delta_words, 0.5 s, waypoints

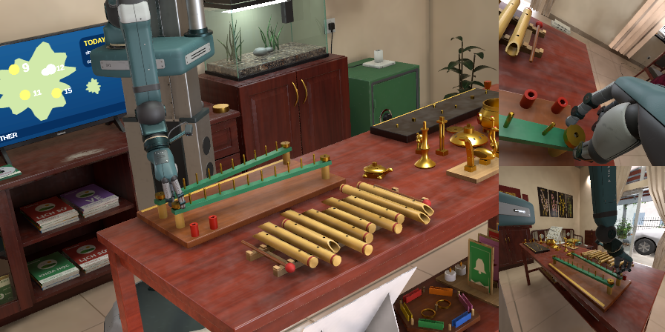R -247 683 1576, 10 99 1, 11 0 -99, 4, tips 1 32 124, 29 58 125, 7 44 73. Base. Camera 1551, -4 36 93, 100 10 0

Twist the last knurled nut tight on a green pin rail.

R left 1 tipaway 0 open 15t508489500i492510500m500500500 B500500500
